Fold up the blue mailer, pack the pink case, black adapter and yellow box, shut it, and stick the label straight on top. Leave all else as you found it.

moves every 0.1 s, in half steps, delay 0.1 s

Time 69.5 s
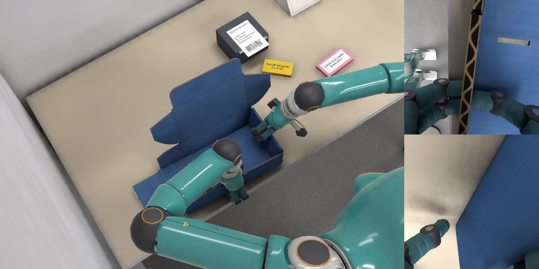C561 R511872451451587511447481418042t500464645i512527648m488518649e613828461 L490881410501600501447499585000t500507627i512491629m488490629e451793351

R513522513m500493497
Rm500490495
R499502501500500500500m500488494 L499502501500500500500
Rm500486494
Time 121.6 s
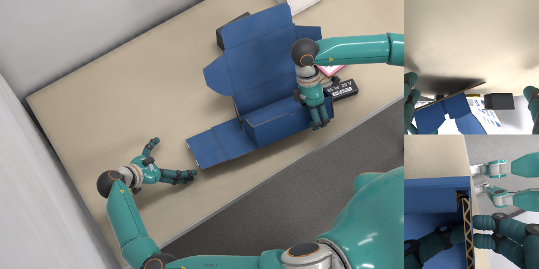C561 R547865449516592464537461416000t500493629i512507630m488507629e614813467 L450873432557559557432495573126t500575645i512426646m488427647e453820335

R500502500 L539500517
R501512499507500502500 L551502520
R503526497514500506500 L551502520
R503540494523500509500 L532502513m500499500
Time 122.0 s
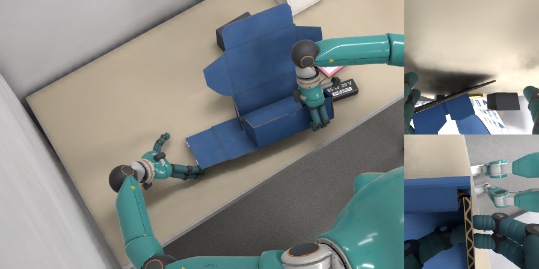C561 R547867449515593467537464415000t500493629i512507630m488507629e614813467 L459873435557559557432495573126t500575645i512426646m488427647e453820334

R504548493528500512500
R504550493527500513500 L501502501
R504548493524500510500
R503540494514500506500
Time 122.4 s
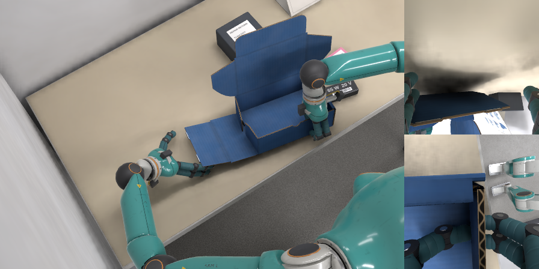C561 R548877448506599486539485409000t500493629i512508630m488508629e618816467 L462873436557559557432495573126t500575645i512426646m488425647e453820334

R500530497 L500500500
R501524499500500500500
R501526499
Lm500500499
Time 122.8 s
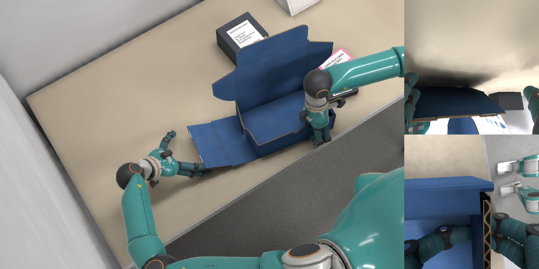C561 R548880448503600491539491409000t500493627i512508629m488508629e620818467 L462873436557559557432494573126t500575645i512426646m488426647e453820334

hold
hold
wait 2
Lm500498499
L497496503
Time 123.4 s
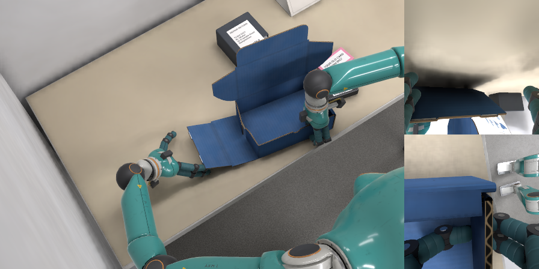C561 R548880448503600491539490409000t500493627i512509629m488509628e620818467 L462873436557559557432495573126t500575645i512426646m488427646e453821335

hold
Lm500498500
hold
hold
R501520499 L497488508497500500500
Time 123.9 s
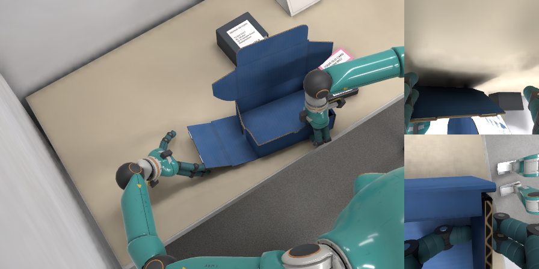C561 R548880448503600491539490409000t500493627i512509629m488508628e620818467 L462873436557559557432495573126t500575645i512426646m488425646e453820335

R501518499 L500474517493502498500m500501500
L505460526486502497500
L515454530477502494500
L527456530472498491500m500501501e498458552
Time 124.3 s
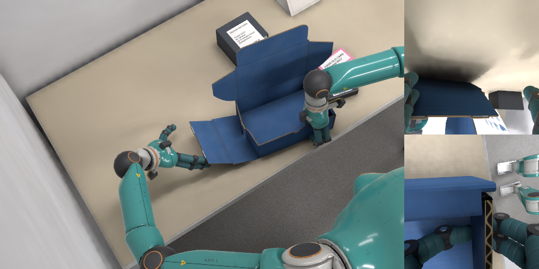C561 R548880448504600491539490409000t500493627i512509629m488508628e620818467 L463867440558562552433501574126t500575645i512426646m488425646e453817338

L534466529468494490500
L534476523465490490500
L535486519463488491500
L539488517463486494500m500502500
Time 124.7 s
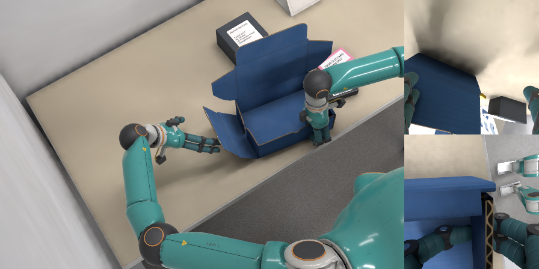C561 R548880448503600491539490409000t500493627i512509629m488508628e620818466 L469860444561568541431520569126t500575645i512426646m488425647e453809349

L542488517463484497500
L549486519466482500500m500501500
L549486519467482501500
L532490513479488501500
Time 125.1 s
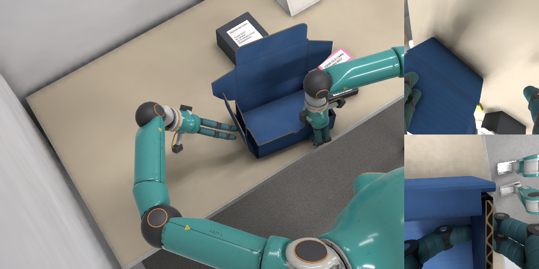C561 R548880448503600491539490409000t500493627i512509629m488508628e620818467 L480857448558577527424540551126t500575645i512426646m488427647e455804357

L517496509489494500500m500499500
L506500503
hold
hold
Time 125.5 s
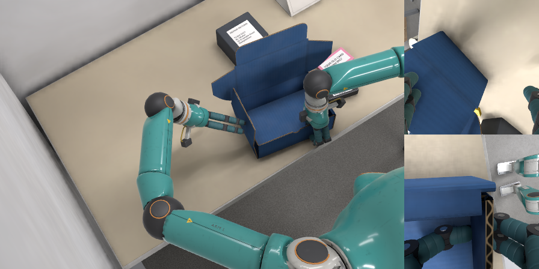C561 R548880448504600491539490409000t500493627i512509629m488508628e620818467 L483856449557579523422544544126t500575645i512426646m488427647e456802361

Lm500498499
hold
L499502501
L499504501
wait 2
Lm500499500
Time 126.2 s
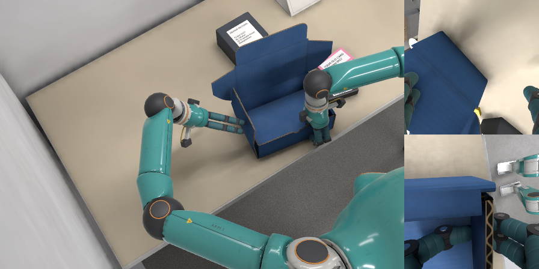C561 R548880448503600491539490409000t500493627i512509629m488508628e620818467 L483856449557579523422544544126t500575645i512426646m488426647e456802361

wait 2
L521502507489488506500
L542500512479478510500
L548502515477474514500
L544508513477474517500
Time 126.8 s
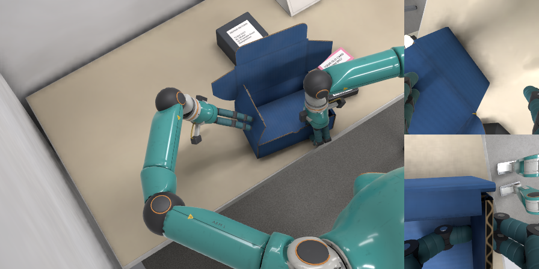C561 R548880448503600491539490409000t500493627i512509629m488508629e620818467 L489856450551583521416544532126t500575645i512426646m488425647e456800363

L541514510477474520500
L534520506477474520500
L527522502479472518500
L523524497480470517500
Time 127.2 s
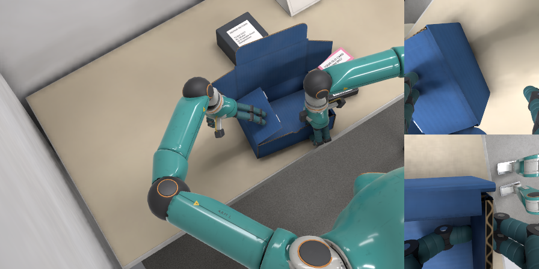C561 R548880448503600491539490409000t500493627i512509629m488508628e620818466 L496859451536592514407535508126t500575645i512426646m488425647e459794369

L518526493483470517500m500501500
L514526489484470518500
L512524483484470521500
L510522479486472520500
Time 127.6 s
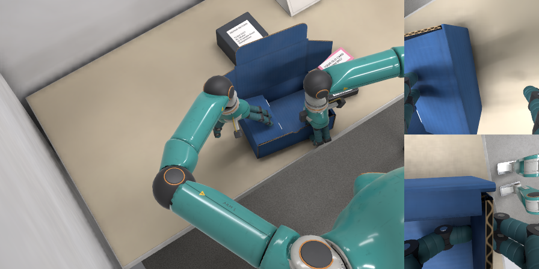C561 R548880448503600491539490409000t500493627i512509629m488508628e620818467 L500864448521597509404522483126t500575645i512426646m488426647e462791374

L507518482488476517500i500500501
L503514486491480514500
L502510493494490508500
Li500502501
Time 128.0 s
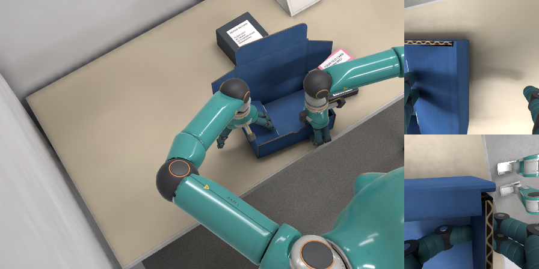C561 R548880448503600491539490409000t500493627i512509629m488508628e620818467 L501867444509600504406509466126t500575645i512424646m488425646e464789377

Li500503501
hold
L497504500497500503500
L492508494490500518500i500503501m500501501
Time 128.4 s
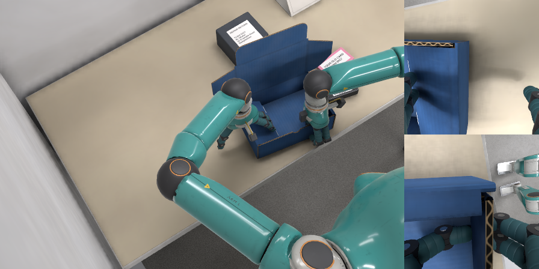C561 R548880448503600491539490409000t500493627i512509629m488508628e620818467 L501867444508600503406509466126t500575645i512425647m488425646e465789377

R501520499 L485510490484500535500
L486506489482502545500m500502501
L487500490482502545500
L486494491484500538500i500503501m500502501
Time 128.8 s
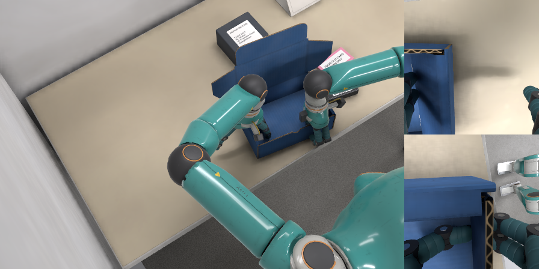C561 R548880448503600491539490409000t500493627i512509629m488508628e620818467 L498868442483598493408481467126t500575645i512425647m488425647e470786384

L485492493487500530500i500504501
L479492490493500515500m500502501
L472494488497500506500m500503501
L466494488m500505501e486484486
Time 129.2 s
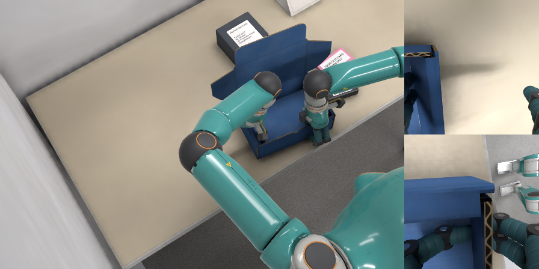C561 R547880447503600491540490409000t500493627i512508629m488509629e620818466 L495867440466593486412463468126t500575645i512422645m488422645e476784390

L465492490i500510504e486484486
L473492493i500514506m500512505
L482498496i500518507m500516506
Li500521508m500519507
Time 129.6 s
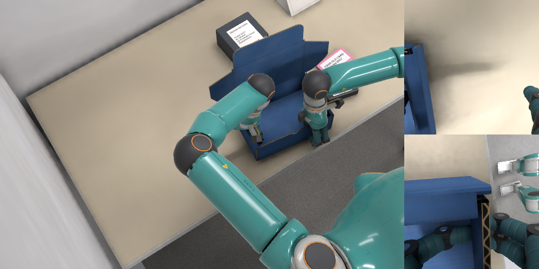C561 R546880447503600491540490409000t500493627i512508629m488509629e619818466 L491866438466593486412464469126t500575645i512415641m488416642e474782388

L487502498i500523509m500520508
L489512500i500523508m500520507
L490524501i500523508m500519507
L489522500i500522508m500518507
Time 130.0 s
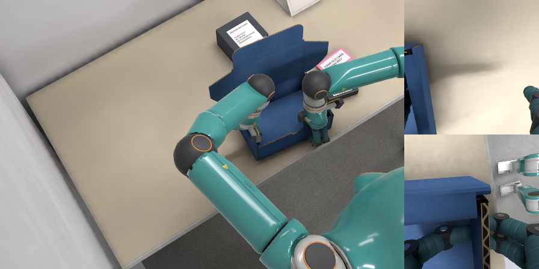C561 R546880447503600491540491409000t500493627i512508629m488509629e619818466 L492866438467593486412464469126t500575645i512422644m488423645e474782388

Li500521507m500517506
Li500521507
Lm500516505
hold
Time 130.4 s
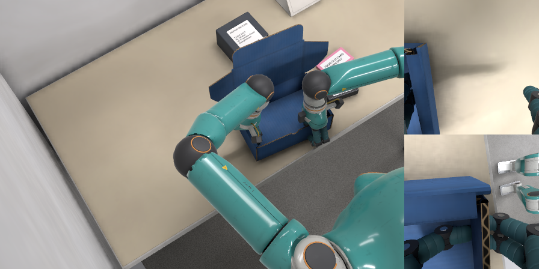C561 R546880447503600491540491409000t500493627i512508629m488509629e619818466 L492867439469594487411466469126t500575645i512425646m488426647e474783387

L480504494i500520506m500515505
L476494493i500520506
L476492493
Li500521506
L486508500m500513504
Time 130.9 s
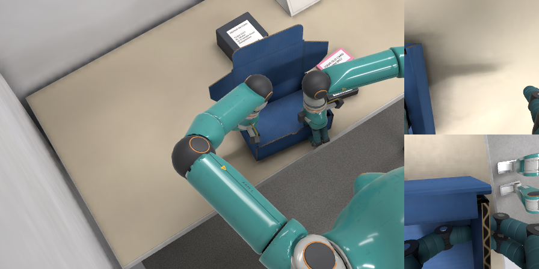C561 R546880447503600491540490409000t500493627i512508629m488509629e619818466 L491866438468594486412465469126t500575645i512427647m488428647e473782387

L486520500
L484520498i500519505
Li500518505m500511503
hold
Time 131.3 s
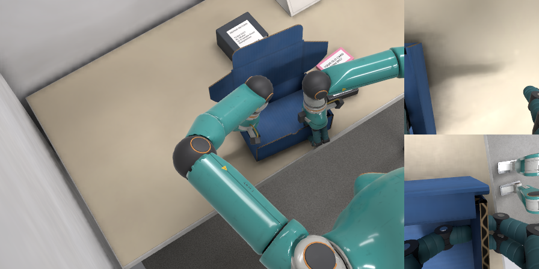C561 R546880447503600491541491409000t500493627i512508629m488509629e619818466 L491867438468594487412465469126t500575645i512428647m488429648e473783387

Li500517505m500510503
Lm500509503
L492506500i500516505m500508503
L507496507499498504500
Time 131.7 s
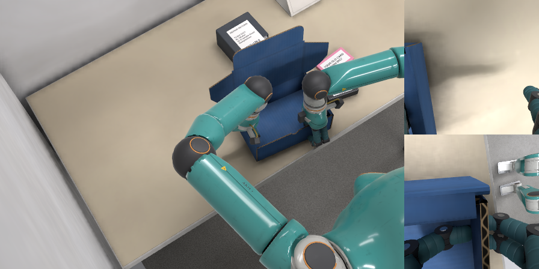C561 R546880447503600491541491409000t500493627i512508629m488509629e619818466 L491868438468594487411466469126t500575645i512428647m488429648e473783387

L514474511501498496500i500515504m500507502
R511518503 L508438509509496483500i500512503m500504501
L494422500513494473500i500506501m500496498
L478432488513496473500i500501500m500491497
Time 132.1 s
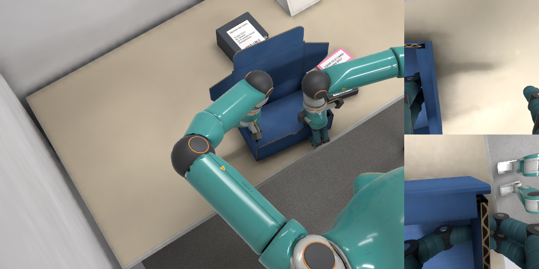C561 R546880447503600491541490409000t500493627i512508629m488509629e619818466 L493864439471595487411468467122t500575645i512437650m488435650e472780385

L469460485507498482500i500499500
L469492488503498492500i500499500m500495498
L479514493i500492497
L490518498i500491497
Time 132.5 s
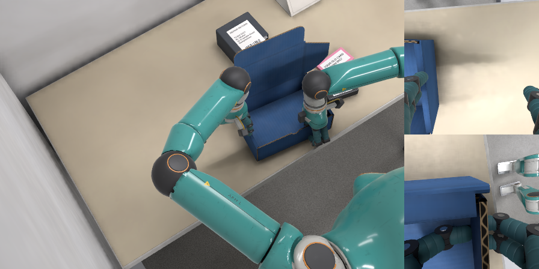C561 R547880447503600491540490409000t500493627i512508629m488509629e619818466 L488852436487599494408485463126t500575645i512436650m488427647e464776375

L497514500i500492497m500499500
hold
L501506501i500495498
hold
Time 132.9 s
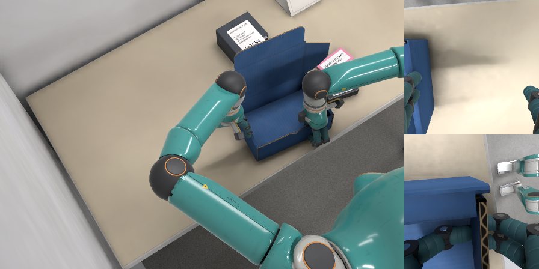C561 R547880447503600491540490409000t500493627i512508629m488509629e619818466 L486854436487599494408486463126t500575645i512429648m488426647e463777374

Li500495498
L503494503500504500500t500491500i500505499m500508500
L503468503503510497500t500487500i500510499m500512500
L500456503509522494500t500488500i500511500m500511500
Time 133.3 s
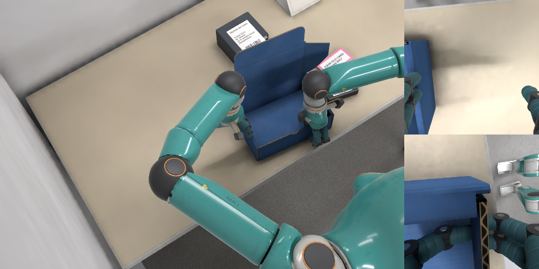C561 R547880447503600491540490409000t500493627i512508629m488509629e619818466 L486853436488599495407487465121t500570646i512431647m488431647e463777373

L497470503514538489500t500491500i500511500m500510500
L497490503519550485500t500494500i500511500m500511500
L496494504521552485500t500495500i500511500m500511500
L496496504520552486500t500495500i500511500m500510500
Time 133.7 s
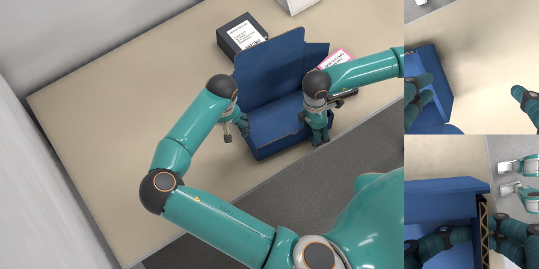C561 R547880447503600491540490409000t500493627i512508629m488509629e619818466 L486847437497600509400498493095t500558646i512446647m488445647e458776365

L496496504520552486500t500493500i500511496m500511498e481508457
L496496504520554483500t500492500i500511492m500511494
L496496504520554483500t500492500i500506494m500506496
L496496507521552485500t500492497i500503496m500504494
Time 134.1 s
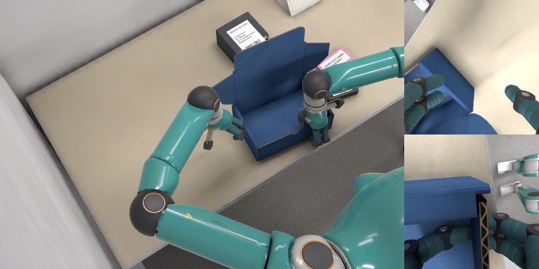C561 R547880447503600491540490409000t500493627i512508629m488509629e619818467 L486846437515596522406508532073t500550646i512461641m488459643e454778355

L496496507521552485500t500491493m500502496
L494496506521552485500t500499499i500502499m500502499
L496496504520552486500t500493502i500507498m500507498
L497496508523550489500t500498497i500500499m500500499
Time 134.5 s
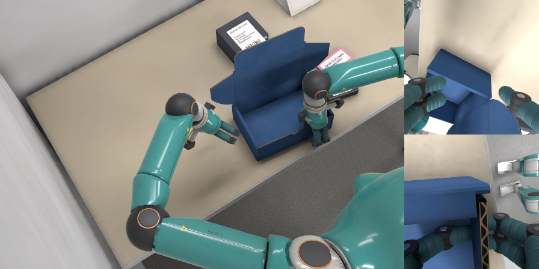C561 R547880447503600491540490409000t500493627i512508629m488509629e619818467 L485845439536589527426509567063t500543642i512463639m488462640e451784350

L496494513527546493500t500495498i500501500m500501500
L493494515531540498500t500491496i500504499m500504499
L488492520538534505500t500501497i500497501m500498500
L487492524544526510500
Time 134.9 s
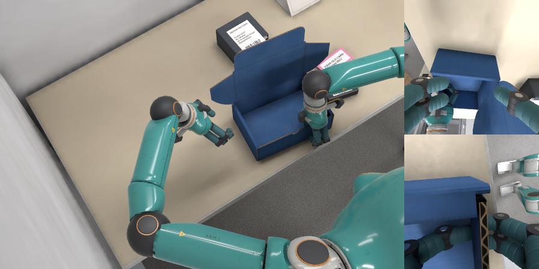C561 R547880447503600491540490409000t500493627i512508629m488509629e619818467 L484843441548582531451495587051t500534640i512467638m488466639e451789348

L486490528551520515500
L487490530554516515500i500498500
L484492530555514516500
L483492531554512518500
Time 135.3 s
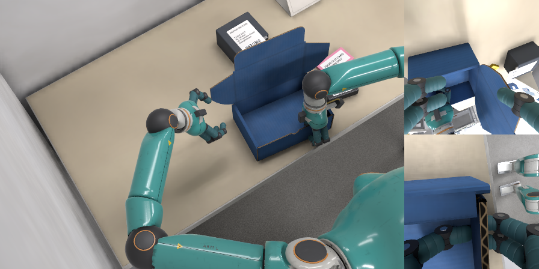C561 R547880447503600491540490409000t500493627i512508629m488509629e619818467 L481840447547572551465462586059t500539638i512462639m488463639e449794342

L484492532555514516500
L485492531555514516500
L487492532552514516500
L485492534554516518500
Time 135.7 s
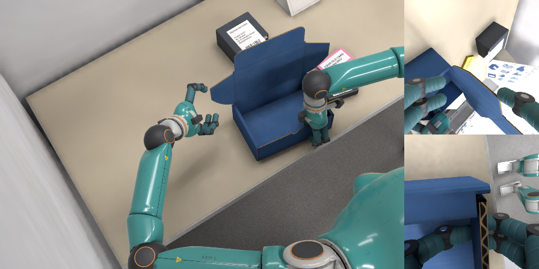C561 R547880447503600491540490409000t500493627i512508629m488509629e619818467 L477837454546549574481424562060t500539638i512462639m488462639e449803337

L485494534555516516500
L484494532555514516500
L485492534555514516500
L484492535555514516500
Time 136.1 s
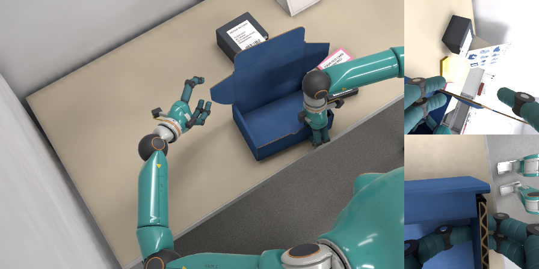C561 R547880447503600491540490409000t500493627i512508629m488509629e619818467 L474835461550523584497404528060t500539638i512462639m488462639e454821338

L483494537556514518500
L487494530548512515500
L496498516
L500498506
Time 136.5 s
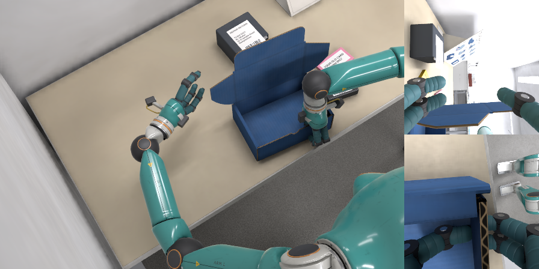C561 R547880447503600491540490409000t500493627i512508629m488509629e619818467 L471833467556499583507400494060t500539638i512462639m488462639e464837349

L500498503501500501500
hold
hold
L527500513
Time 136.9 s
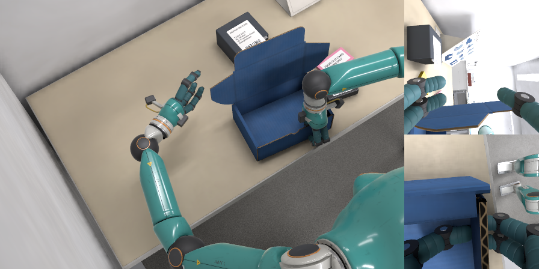C561 R547880447503600491540490409000t500493627i512508629m488509629e619818467 L471832468557497582508401491060t500539638i512462639m488462639e465837351

L551500518
L550502496497498497500
L536502468493496496500
L526502447490496493500
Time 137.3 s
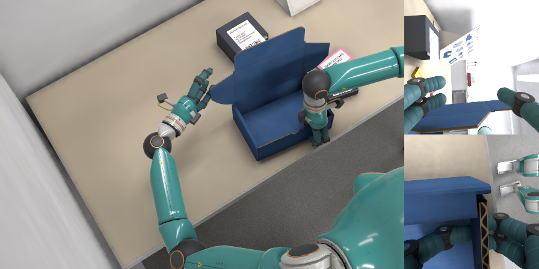C561 R547880447503600491540490409000t500493627i512508629m488509629e619818466 L479832468556498583507401492060t500539638i512462639m488462639e466839349

L522500442489498489500
L518504452483498483500
L513508468475498477500
L509510480469498471500
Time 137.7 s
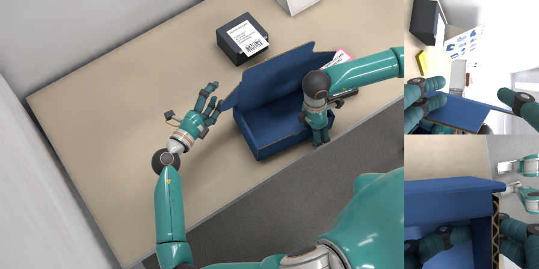C561 R547880447503600491540490409000t500493627i512508629m488509629e619818467 L483832457554501584497400503060t500539638i512462639m488463639e463839335

L506510489466496468500
L507512493465498470500m500499500e475452491
L510512496465502470500
L511510503465508470500
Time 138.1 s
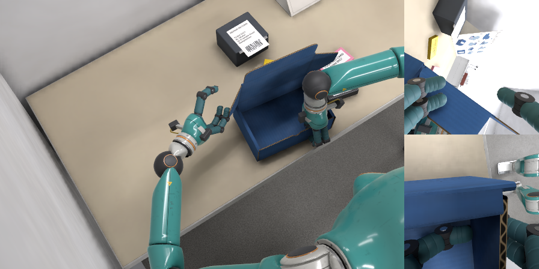C561 R547880447503600491540491409000t500493627i512509629m488509629e619818466 L485835454554510584475407527060t500539638i512462639m488463639e458831330

L515512507465514470500
L517510512468518470500
L520512512468520470500m500498500
L521512513468520470500
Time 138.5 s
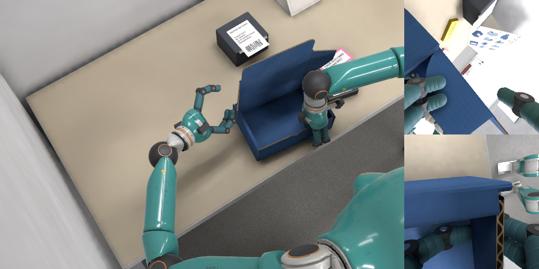C561 R547880447503600491540491409000t500493627i512508629m488509629e619818466 L488837455566516573461425553060t500539638i512462639m488463639e455825336

L520512514469518471500
L522510514472518474500m500498500
L527508519478518480500
L536504526496518493500m500498500
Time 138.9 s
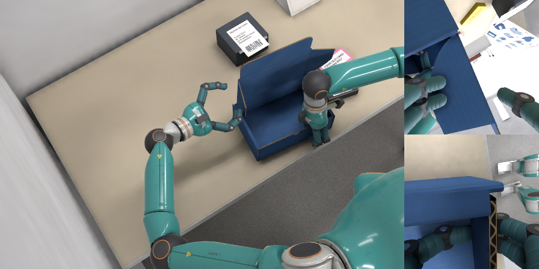C561 R547880447503600491540491409000t500493627i512508629m488509629e619818466 L493840457579516559457447573060t500539638i512462639m488462638e457824347

L546498533516518504500
L545494534528514512500
L536492532537510515500
L528492526541508516500m500500501
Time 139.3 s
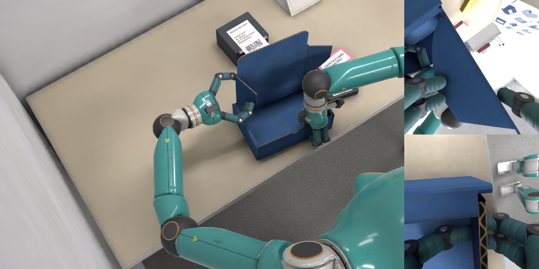C561 R547880447503600491540490409000t500493627i512508629m488509629e619818466 L502839463585513551468437570061t500539638i512462639m488461638e462825359

L521492521544506516500m500501500
L517492520546506516500m500501500
L515494519542504515500
L510496513528504509500i500502500
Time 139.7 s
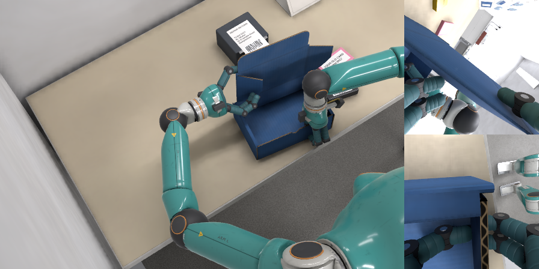C561 R547880447503600491540490409000t500493627i512508629m488509629e619818466 L506837467587506549480414547061t500539638i512460639m488461638e467829364

L504498507511502503500
Lt500500499
L499500499i500503499
L485502481
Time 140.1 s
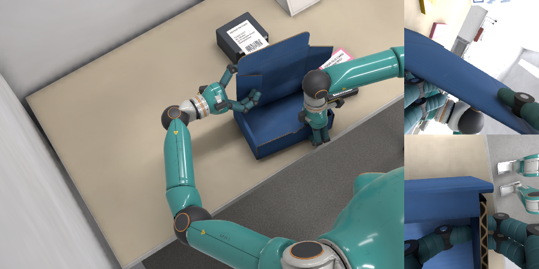C561 R547880447503600491540490409000t500493627i512508629m488509629e619818466 L507836468587504549483410539061t500539637i512460639m488461638e469830366

L471504464496498499500i500503500
L464504463486496494500t500499500i500503500
L466506471476494490500
L471508478470492487500
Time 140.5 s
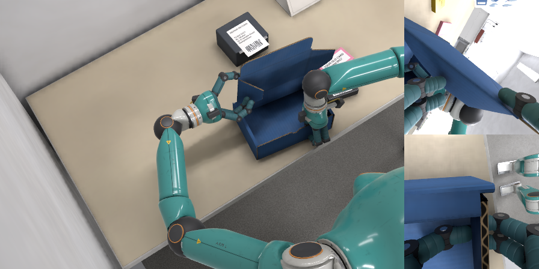C561 R547880447503600491540490409000t500493627i512508629m488509629e619818466 L501837462586506550479413546061t500540637i512463638m488461639e465830360

L471510481466492485500t500498500
L471510481466492485500i500499500
L471508481466492485500i500498500
L469508483466492485500
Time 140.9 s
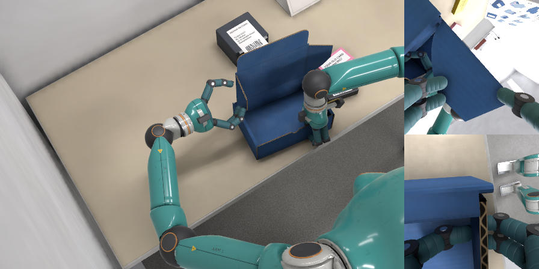C561 R547880447503600491540490409000t500493627i512508629m488508629e619818466 L495839457584510553468430563059t500538637i512464638m488461638e461828354

L469508483465492487500t500501500
L473506484469492488500
L479504487476494490500
L487504493485496493500
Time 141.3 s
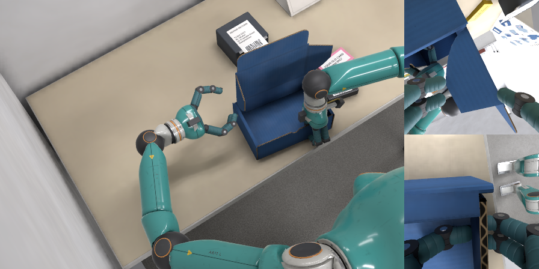C561 R547880447503600491540490409000t500493627i512508629m488508629e619818466 L489840454582515556458451576060t500539637i512462638m488461638e458824349

hold
hold
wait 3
L503500503
hold
